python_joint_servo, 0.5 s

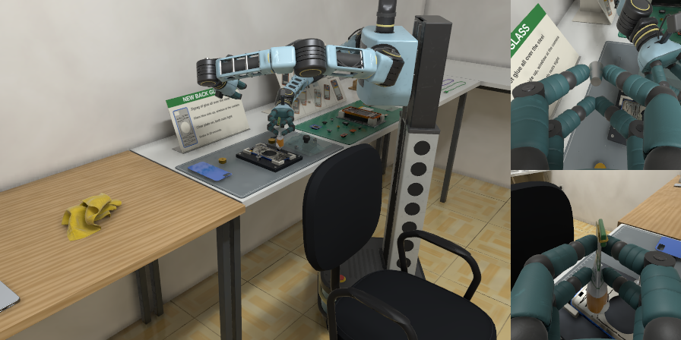R joints 57 22 -87 96 132 -15 15, 395 190 119, 0 98 -17, 100 0 -1, 0, tips 19 -4 129, 19 9 129, -19 12 129, -19 -10 129. L joints 107 34 -130 51 1 91 157, 553 172 240, -24 -84 -48, -94 33 -11, 10, tips 18 13 131, 19 -13 130, -19 -6 131, -19 5 131. Torso joints 663. Base. Camera 301 1733 685, 11 -90 -43, -99 -12 0
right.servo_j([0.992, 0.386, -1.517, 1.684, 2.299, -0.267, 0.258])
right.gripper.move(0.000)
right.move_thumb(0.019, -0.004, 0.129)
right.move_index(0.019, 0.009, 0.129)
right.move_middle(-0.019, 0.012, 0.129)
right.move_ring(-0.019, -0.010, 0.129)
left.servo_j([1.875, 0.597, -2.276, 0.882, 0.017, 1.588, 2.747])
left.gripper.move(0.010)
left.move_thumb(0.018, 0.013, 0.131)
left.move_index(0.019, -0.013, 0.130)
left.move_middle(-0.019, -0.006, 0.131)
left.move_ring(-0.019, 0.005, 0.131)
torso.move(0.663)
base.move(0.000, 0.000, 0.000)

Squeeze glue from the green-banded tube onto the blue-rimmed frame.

right.servo_j([1.000, 0.378, -1.531, 1.690, 2.293, -0.249, 0.269])
right.move_thumb(0.018, 0.010, 0.121)
right.move_index(0.019, -0.019, 0.111)
right.move_middle(-0.019, -0.016, 0.111)
right.move_ring(-0.018, 0.020, 0.108)
left.gripper.move(0.000)
left.move_thumb(0.018, 0.005, 0.127)
left.move_index(0.019, 0.000, 0.125)
left.move_middle(-0.019, 0.009, 0.124)
left.move_ring(-0.019, -0.010, 0.123)
